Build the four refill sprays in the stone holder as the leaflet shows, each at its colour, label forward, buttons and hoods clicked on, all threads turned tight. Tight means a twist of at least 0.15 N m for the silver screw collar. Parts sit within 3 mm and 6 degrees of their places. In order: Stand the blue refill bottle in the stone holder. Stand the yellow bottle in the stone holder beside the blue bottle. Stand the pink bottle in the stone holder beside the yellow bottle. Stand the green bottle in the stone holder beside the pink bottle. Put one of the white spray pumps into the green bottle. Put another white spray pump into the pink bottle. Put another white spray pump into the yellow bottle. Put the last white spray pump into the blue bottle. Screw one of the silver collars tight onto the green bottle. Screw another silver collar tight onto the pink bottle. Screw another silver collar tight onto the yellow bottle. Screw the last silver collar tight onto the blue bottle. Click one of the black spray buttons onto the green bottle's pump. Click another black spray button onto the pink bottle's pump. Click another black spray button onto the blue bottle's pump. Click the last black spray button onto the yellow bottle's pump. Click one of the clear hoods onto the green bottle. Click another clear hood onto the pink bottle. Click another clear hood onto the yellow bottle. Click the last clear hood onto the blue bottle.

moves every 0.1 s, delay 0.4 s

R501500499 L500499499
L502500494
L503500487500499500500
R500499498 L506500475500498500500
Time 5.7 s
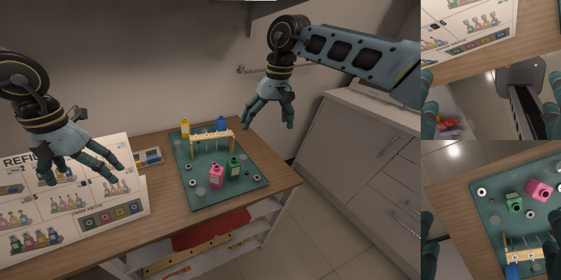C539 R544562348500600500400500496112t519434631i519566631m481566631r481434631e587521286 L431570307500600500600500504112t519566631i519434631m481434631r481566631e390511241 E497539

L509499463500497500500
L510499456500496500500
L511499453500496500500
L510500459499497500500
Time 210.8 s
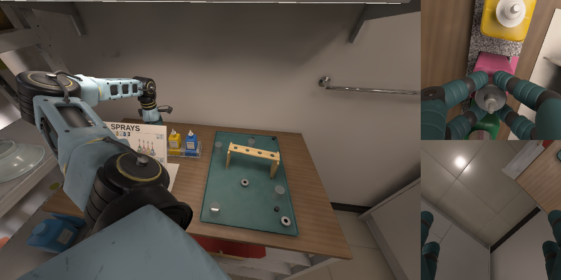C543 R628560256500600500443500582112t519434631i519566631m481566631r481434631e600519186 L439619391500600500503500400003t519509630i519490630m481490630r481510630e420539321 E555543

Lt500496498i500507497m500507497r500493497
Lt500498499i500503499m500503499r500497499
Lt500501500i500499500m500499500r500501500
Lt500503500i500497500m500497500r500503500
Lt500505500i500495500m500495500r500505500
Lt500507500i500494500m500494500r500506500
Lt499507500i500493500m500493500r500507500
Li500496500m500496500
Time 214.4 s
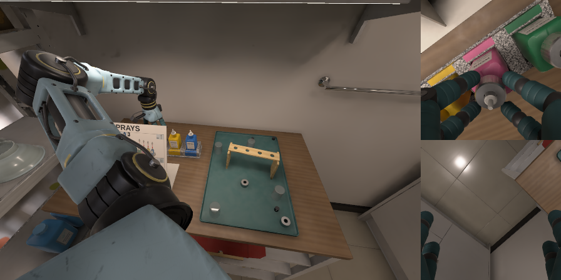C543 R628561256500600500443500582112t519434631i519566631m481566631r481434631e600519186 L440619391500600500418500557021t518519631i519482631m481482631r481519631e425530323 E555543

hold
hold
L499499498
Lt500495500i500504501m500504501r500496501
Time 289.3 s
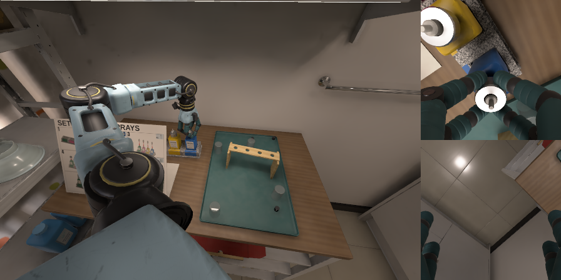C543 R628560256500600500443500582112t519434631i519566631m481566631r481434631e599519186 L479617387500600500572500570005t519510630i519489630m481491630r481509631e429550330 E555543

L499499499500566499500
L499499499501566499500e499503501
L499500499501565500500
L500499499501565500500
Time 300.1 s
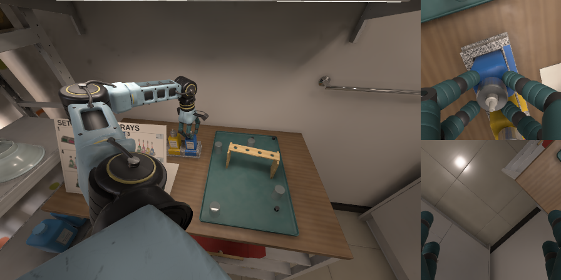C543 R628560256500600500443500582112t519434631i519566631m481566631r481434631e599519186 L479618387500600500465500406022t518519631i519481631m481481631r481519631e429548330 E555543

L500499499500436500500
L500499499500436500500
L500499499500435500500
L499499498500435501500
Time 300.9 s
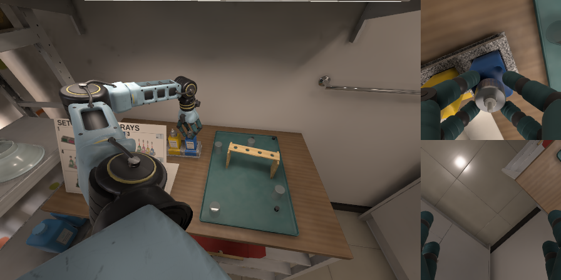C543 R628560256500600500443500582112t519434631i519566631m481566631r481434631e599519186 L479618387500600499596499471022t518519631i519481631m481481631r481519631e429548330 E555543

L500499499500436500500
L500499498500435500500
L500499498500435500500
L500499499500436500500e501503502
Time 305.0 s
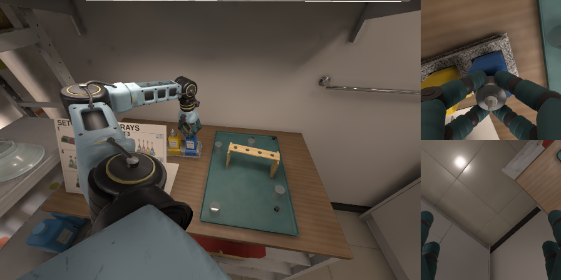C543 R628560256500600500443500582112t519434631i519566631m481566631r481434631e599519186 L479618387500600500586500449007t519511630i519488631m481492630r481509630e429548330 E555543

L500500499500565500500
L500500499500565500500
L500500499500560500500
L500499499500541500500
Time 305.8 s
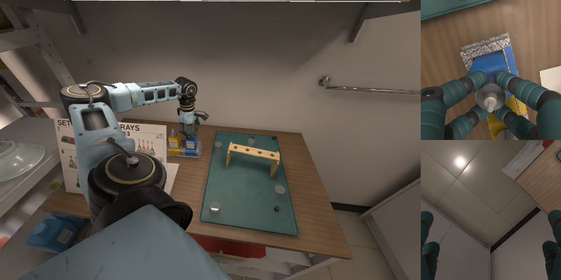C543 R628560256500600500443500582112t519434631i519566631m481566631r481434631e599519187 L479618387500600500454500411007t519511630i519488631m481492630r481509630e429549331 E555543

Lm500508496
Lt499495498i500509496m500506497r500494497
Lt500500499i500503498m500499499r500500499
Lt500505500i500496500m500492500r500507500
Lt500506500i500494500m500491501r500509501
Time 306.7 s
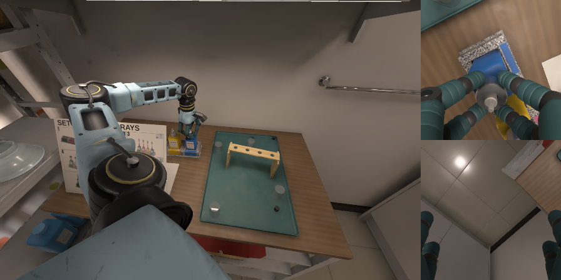C543 R628560256500600500443500582112t519434631i519566631m481566631r481434631e599519186 L479618387500600500445500416012t519514631i519486631m481488630r481512630e429548330 E555543

L500499499500487500500t500499500r500499500
L500499499500466500500t500499500r500499500
L500499499500448500500
L500499498500439500500
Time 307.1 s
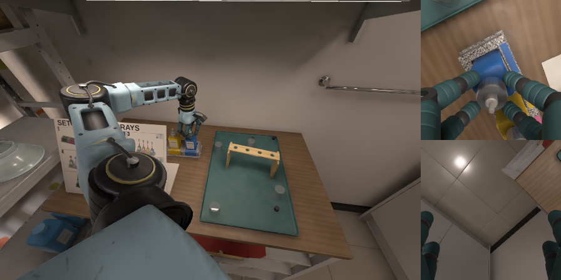C543 R628560256500600500443500582112t519434631i519566631m481566631r481434631e599519186 L479618387500600500445500416022t519520631i519481631m481481631r481520631e429548330 E555543

L500499498500437500500
L500499498500436500500e500502501
L500499499500436500500
L500499499501436500500
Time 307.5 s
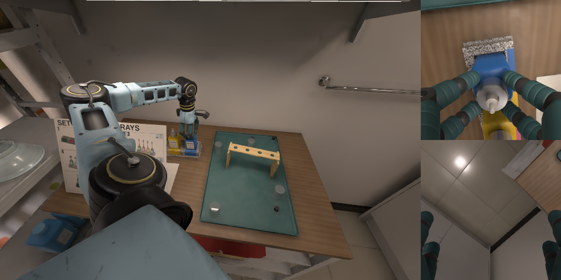C543 R628560256500600500443500582112t519434631i519566631m481566631r481434631e599519186 L479618387500600499493499400021t519519631i519481631m481481631r481519631e429548330 E555543

L499499499500436501500
L499499498500436501500
L500499498500436500500
L500499498500436500500
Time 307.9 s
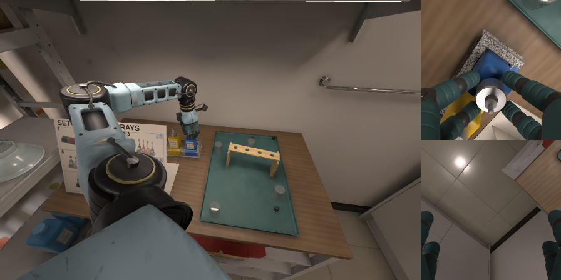C543 R628560256500600500443500582112t519434631i519566631m481566631r481434631e599519186 L479618387500600499556499417021t519519631i519481631m481481631r481519631e429548330 E555543

L500499499500435500500e499502500
L500498499500435500500
L500498499500436501500
L500499498500436501500
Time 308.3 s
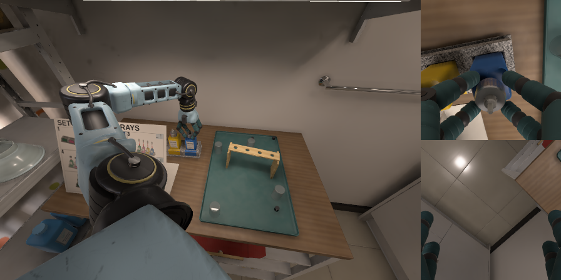C543 R628560256500600500443500582112t519434631i519566631m481566631r481434631e599519186 L479618387500600499598500480021t519519631i519481631m481481631r481519631e429548330 E555543

L500499498500436501500
L500499499500436500500
L499499499500436500500
L499499499500436500500e499502500
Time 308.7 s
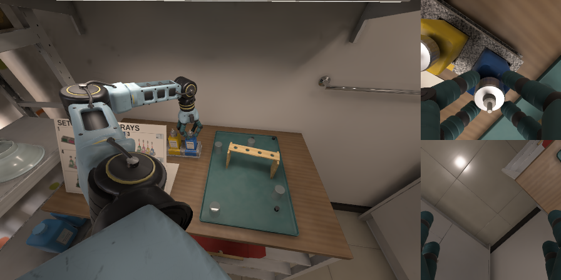C543 R628560256500600500443500582112t519434631i519566631m481566631r481434631e599519186 L479618387500600499584500554021t519519631i519481631m481481631r481519631e429548330 E555543

L500499498500436500500
L500499498500436500500
L500499499500449500500
L500499499500469500500
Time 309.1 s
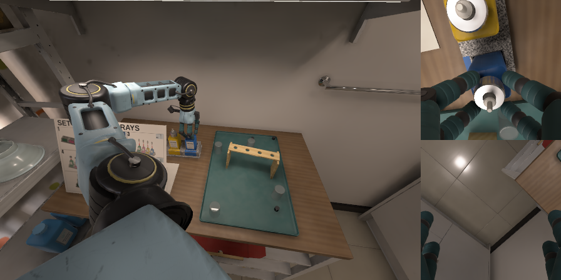C543 R628560256500600500443500582112t519434631i519566631m481566631r481434631e599519186 L479618387500600499523500597021t519519631i519481631m481481631r481519631e429548330 E555543

hold
hold
hold
hold
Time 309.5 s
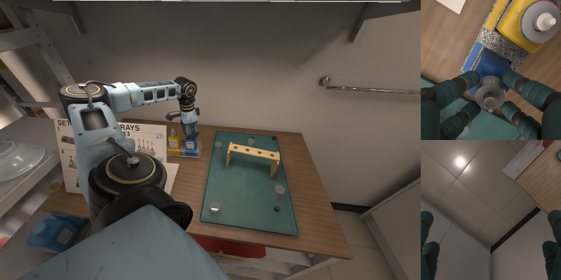C543 R628560256500600500443500582112t519434631i519566631m481566631r481434631e599519186 L479618387500600500453500588021t519519631i519481631m481481631r481519631e429548330 E555543

Lt500495500i500504500m500505500r500495500
hold
Lt500495500i500504500r500495500
Lt500495500i500505500m500505500r500495500
Lt500495500i500505500m500505500r500495500
Lt500499500i500505500r500495500
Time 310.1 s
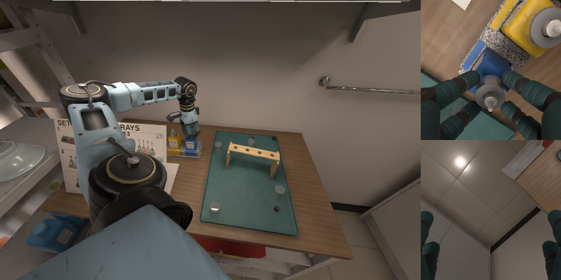C543 R628560256500600500443500582112t519434631i519566631m481566631r481434631e599519186 L479618387500600500450500587020t519518631i519482631m481482631r481518631e429548330 E555543

Lt500498500i500501500m500501500r500499500
Lt500495498i500507497m500507497r500493497
Lt500490495i500512494m500513494r500488494
Lt500488494i500517492m500517492r500484492
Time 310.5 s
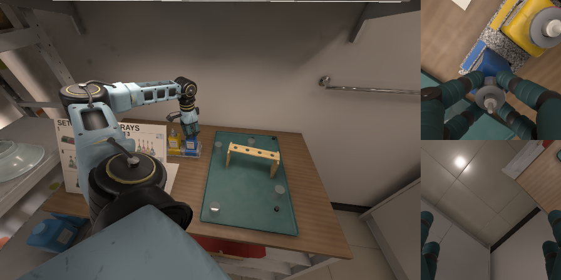C543 R628560256500600500443500582112t519434631i519566631m481566631r481434631e599519186 L479618387500600500450500587010t519512632i519486632m481487632r481512632e429548330 E555543

L499499498500505500500t500491496i500513494m500513494r500487494
L499499498500523500500t499494498i500510496m500510496r500491496
L500500498500542500500m500509496
L500500499500555500500i500511496m500510496r500490496
L500500499501559500500t500492497i500512495m500511495r500488495
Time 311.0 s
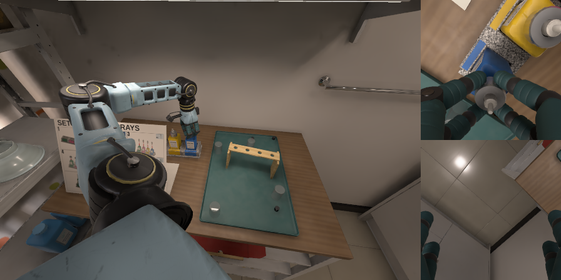C543 R628560256500600500443500582112t519434631i519566631m481566631r481434631e599519186 L479618387500600500450500587005t519510630i519488630m481489630r481510630e429548330 E555543

L500499499501561500500t500491496i500514494m500513494r500487494
L499499499501561500500m500514494r500486494e499504501
L499499499500562500500t499491496i500515494
L500499499500561500500
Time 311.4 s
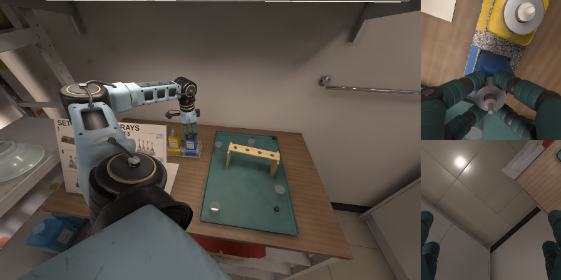C543 R628560256500600500443500582112t519434631i519566631m481566631r481434631e599519186 L479618387500600499488501599006t519510631i519488630m481490630r481510630e429548330 E555543

L500499498500561500500
L500499498501559500500
L500499498501549500500
L499499499500538500500
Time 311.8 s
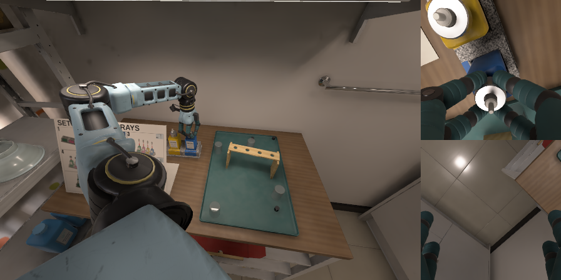C543 R628560256500600500443500582112t519434631i519566631m481566631r481434631e599519186 L479618387500600500557500582005t519509630i519488630m481490630r481510630e429549330 E555543

L499499499500530500500
L500499499500528499500
L500499499500527499500t499493497i500512495m500511495r500488495
L500499499500527500500t499494498i500510496m500509496r500491496
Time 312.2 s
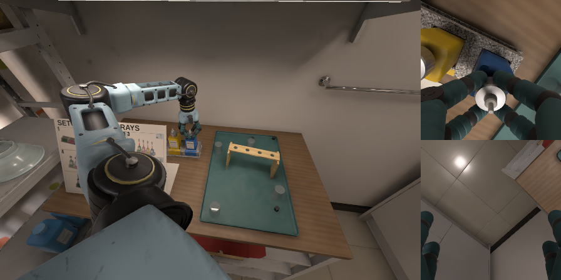C543 R628560256500600500443500582112t519434631i519566631m481566631r481434631e599519186 L479619387500600500596500527004t519509630i519489631m481490630r481510630e429549330 E555543

L500499499501526500500
L500500498501526500500
L500500498500526500500r500490496
L499499499500526500500
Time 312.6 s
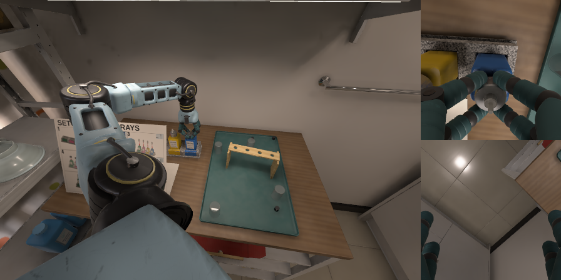C543 R628560256500600500443500582112t519434631i519566631m481566631r481434631e599519186 L479619387500600499600500491005t519509630i519489631m481490630r481510630e429548330 E555543

L500499499500527500500
L500499499500527500500
L500499499500527500500t499492496i500513494m500511495r500487494
L500499499500527499500t499492496i500514493m500511494r500486493
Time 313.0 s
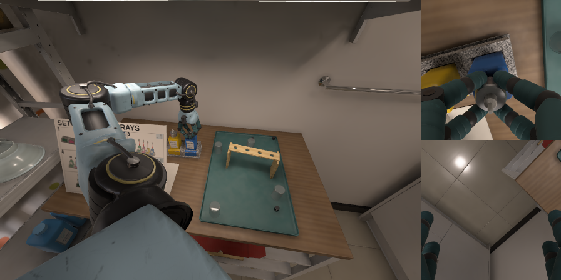C543 R628560256500600500443500582112t519434631i519566631m481566631r481434631e599519187 L479619387500600500592500460005t519510631i519488631m481490630r481510630e429548331 E555543

L500499499500527499500t499491496i500516493m500512494r500485493
L500499499500525500500
L500499499500520500500
L500499498500515500500
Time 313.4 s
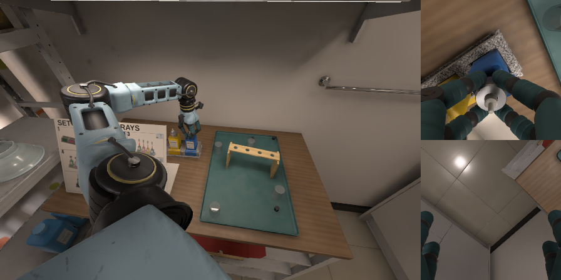C543 R628560256500600500443500582112t519434631i519566631m481566631r481434631e599519186 L479619387500600500572500431003t520508630i519488631m481493629r481510630e429548331 E555543

L500499498500494500500
hold
hold
hold
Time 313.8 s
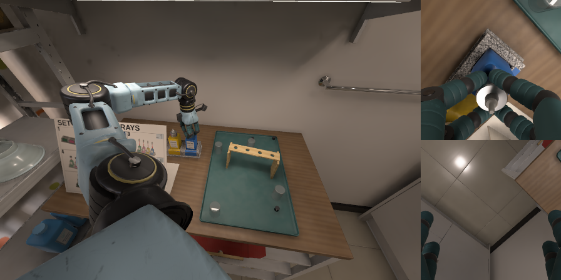C543 R628560256500600500443500582112t519434631i519566631m481566631r481434631e600519186 L479619387500600499553500415001t521505629i519489630m481496628r481509630e429548331 E555543

hold
hold
Le500506501
Le499509501
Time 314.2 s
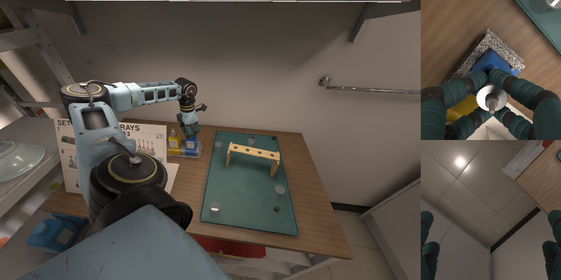C543 R628560256500600500443500582112t519434631i519566631m481566631r481434631e599519186 L479619387500600499557500418000t522505629i519489630m481496628r481507629e429548330 E555543

Re501502502 Le499512500
hold
Re501500501 Le500511500
hold
Re500500501 Le500513500
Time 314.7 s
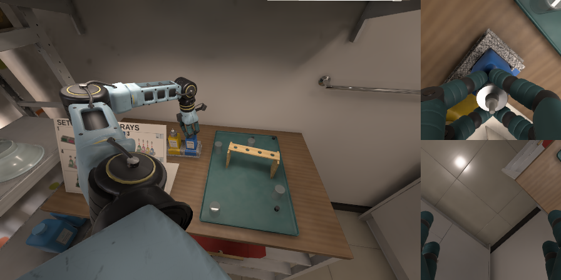C543 R628559256500600500443500582112t519434631i519566631m481566631r481434631e599519187 L479618387500600500557500418000t522506629i519489630m481496628r481507629e429549330 E555543

Le502514500
hold
Le502511500
hold
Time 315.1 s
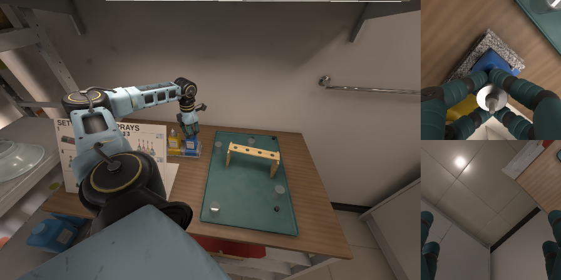C543 R628560256500600500443500582112t519434631i519566631m481566631r481434631e600519186 L479619387500600500557500418000t522506629i519489630m481496628r481507629e428553330 E555543

hold
hold
hold
Lt499494497m500508496
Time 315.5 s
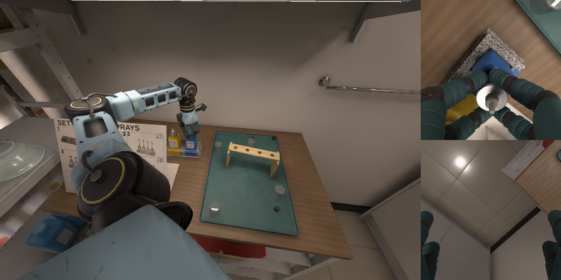C543 R628560256500600500443500582112t519434631i519566631m481566631r481434631e600519186 L479619387500600499557500418000t522506629i519489630m481496628r481507629e428558329 E555543

Lt499497498i500511495m500504498r500492496
Lt499505500i500502498m500494501r500502499
Lt498513502i500492500m500485503r500512501
Lt498515502i500490501m500483503r500513502
Lt498515502i500489501m500481503r500514502
Lt498512502i500494501m500490502r500511502
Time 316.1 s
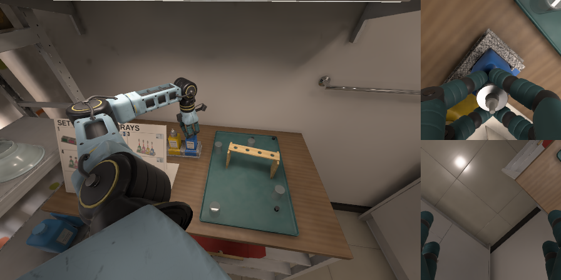C543 R628560256500600500443500582112t519434631i519566631m481566631r481434631e600519186 L479619387500600500557500418001t522506629i519489630m481496628r481507629e428558329 E555543

Lt497506501m500497501r500507501
Lt498500500r500501500
L500492499t499497500r500498500
L500482499i500501500
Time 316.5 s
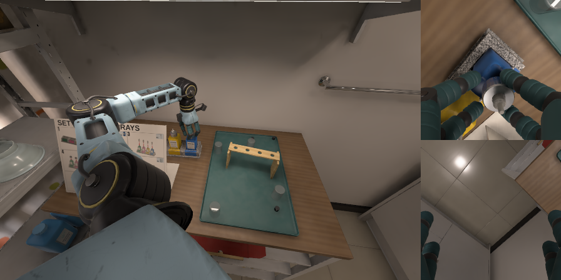C543 R628560256500600500443500582112t519434631i519566631m481566631r481434631e600519186 L479619387500600499557500418022t521519631i519481631m481482630r481518631e428558330 E555543

L500467499r500498500
L501454499
L508447503500498500500
L518445508500496500500
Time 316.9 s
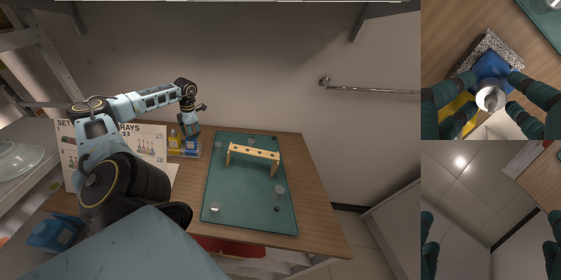C543 R628560256500600500443500582112t519434631i519566631m481566631r481434631e600519186 L479618387500600499557500418029t518523631i519478631m481478631r481523631e428558329 E555543

L533460512500493500500
L548481514500490500500
L559499509500488501500
L564508501500487501500
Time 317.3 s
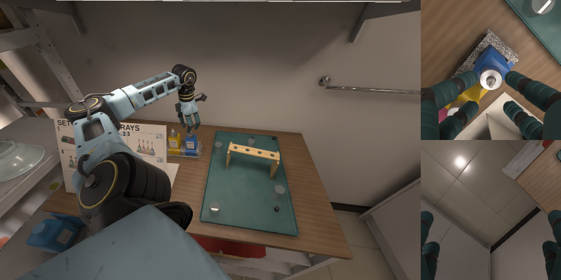C543 R628560256500600500443500582112t519434631i519566631m481566631r481434631e600519186 L480605387500600500557500418026t518521631i519479631m481479631r481522631e429557330 E555543

L565511491501487500500e542483516
L565512484501487499500
L563514481501487499500
L561517479501488499500
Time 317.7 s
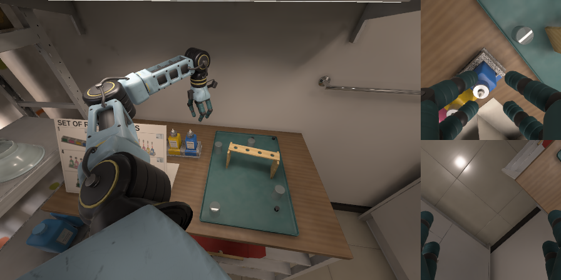C543 R628560256500600500443500582112t519434631i519566631m481566631r481434631e600519186 L494596392500600499566499425026t518521631i519479631m481479631r481522631e440549338 E555543

L555522481501489499500
L547527483500491499500
L535531487500493499500
L525534490500494499500
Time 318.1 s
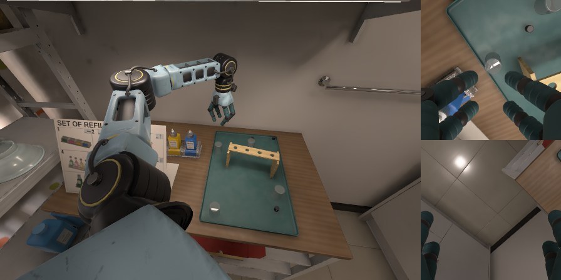C543 R628560256500600500443500582112t519434631i519566631m481566631r481434631e599519186 L516600388499600499577500436026t518521631i519479631m481479631r481522631e455544343 E555543

L516537493
L509539495
L504540497501499499500e511511500
L501541498e511510500
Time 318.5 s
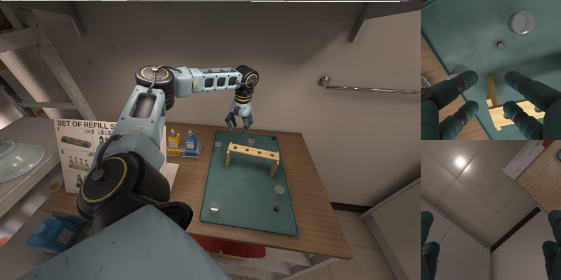C543 R628560256500600500443500582112t519434631i519566631m481566631r481434631e599519186 L533609383499600499583500445026t518521631i519479631m481479631r481522631e467544345 E555543

L500537498e510511500
L499530498
L499520498
L499510499
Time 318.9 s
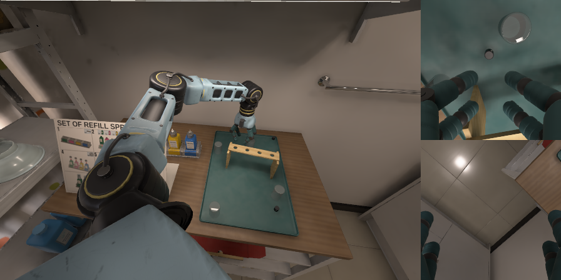C543 R628560256500600500443500582112t519434631i519566631m481566631r481434631e599519186 L538622381500600499585500448026t518521631i519479631m481479631r481522631e473548345 E555543

hold
hold
hold
L497506500500505500500
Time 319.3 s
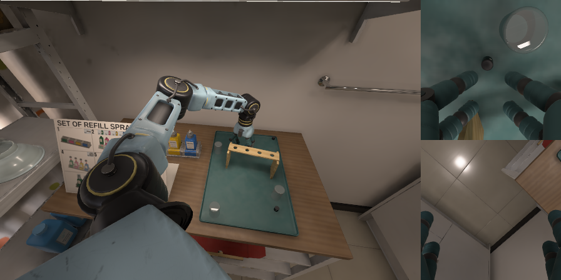C543 R628560256500600500443500582112t519434631i519566631m481566631r481434631e599519186 L538633381500600500586500448026t518521631i519479631m481479631r481522631e476551345 E555543

L495512501500509500500
L495516501500510500500
L496516501500509500500
L497516500
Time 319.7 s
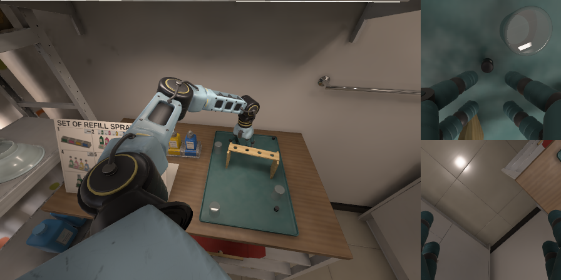C543 R628560256500600500443500582112t519434631i519566631m481566631r481434631e599519186 L538634381500600500585500448026t518521631i519479631m481479631r481522631e476552345 E555543

L499514499
L499509498
hold
hold
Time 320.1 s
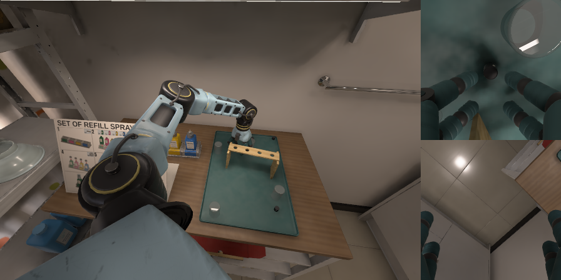C543 R628560256500600500443500582112t519434631i519566631m481566631r481434631e599519186 L537641382500600499579500438026t518521631i519479631m481479631r481522631e477555345 E555543

hold
Lt500494500i500505500m500506500r500494500
hold
Lt500494500i500505500m500506500r500494500
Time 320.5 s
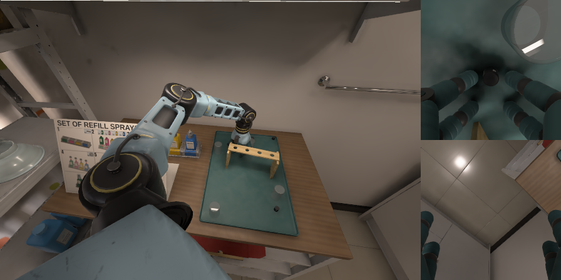C543 R628560256500600500443500582112t519434631i519566631m481566631r481434631e599519186 L537643382500600500578500438026t518521631i519479631m481479631r481522631e478556345 E555543

Lt500494500i500505500m500506500r500494500
Lt500494500i500505500m500506500r500494500
Lt500496500i500502500m500506500r500494500
Lt500500499i500500499m500506500r500494500
Li500500499m500506500r500494500
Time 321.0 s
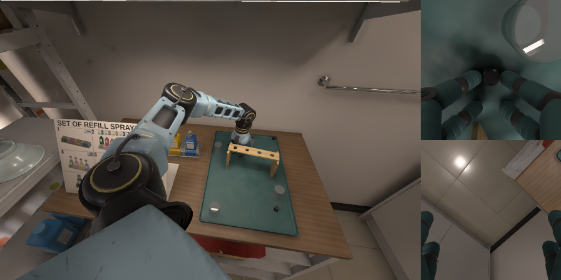C543 R628560256500600500443500582112t519434631i519566631m481566631r481434631e599519186 L537643382500600500578500438016t518516631i519483631m481484631r481517631e478556345 E555543

Lm500506499r500494499
Lt500495499i500506499m500504498r500496498
Lt500491497i500512496m500508495r500492495
Li500511497
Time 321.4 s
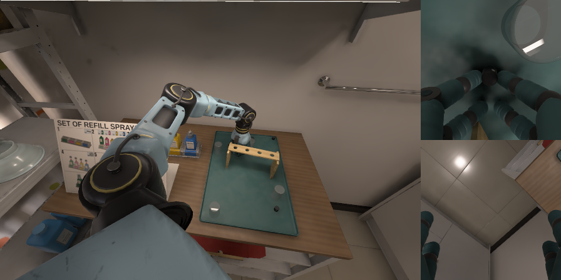C543 R628560256500600500443500582112t519434631i519566631m481566631r481434631e599519186 L537643382500600500578500438013t518513632i519484632m481490631r481510631e478556345 E555543

L499498499i500511496
L499490499t500493498
L498479500500499500500
L492464503500493500500i500512496m500508497r500492497
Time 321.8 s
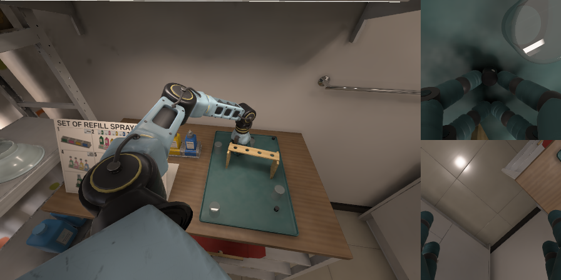C543 R628560256500600500443500582112t519434631i519566631m481566631r481434631e599519186 L537643382500600500578500438012t518512631i519484631m481494631r481507631e477556345 E555543

L484455506500484500500i500512495
L472453512500471500500t500492497i500514495m500509496r500491496
L461458517500461500500t500491496i500515494m500511495r500489495
L454467521499454500500t500489495i500517493m500513493r500487493
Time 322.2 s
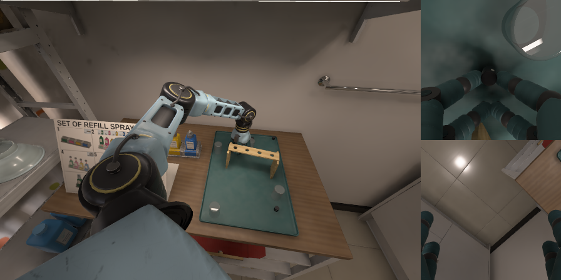C543 R628560256500600500443500582112t519434631i519566631m481566631r481434631e599519186 L536641382500600500579500438011t518512631i519485631m481494630r481506630e476555345 E555543

L451476523499450500500
L451483523499449500500i500518492r500487493
L450486523500449501500
L450487523500449501500e480498494
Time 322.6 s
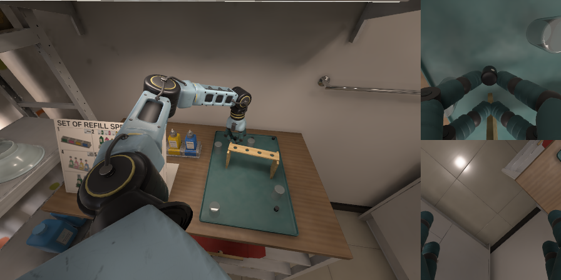C543 R627560256500600500443500582112t519434631i519566631m481566631r481434631e599519186 L528626386501600500593500463010t518512631i519485631m481494630r481506630e466549345 E555543

L450487522500449501500
L450487519500449500500
L449488516500449500500
L449488514500449500500
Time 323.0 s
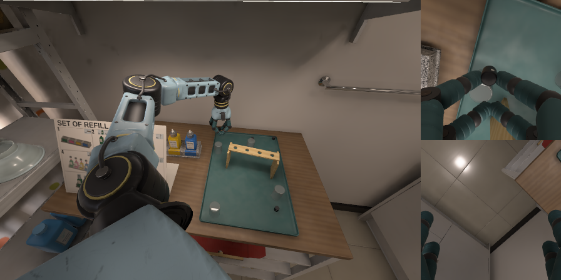C543 R628560256500600500443500582112t519434631i519566631m481566631r481434631e599519186 L512619395501600500598499522010t518511631i519485631m481495630r481506630e456549343 E555543

L449488511499449501500
L449487508499449501500
L449487505499449500500
L448487502500449500500
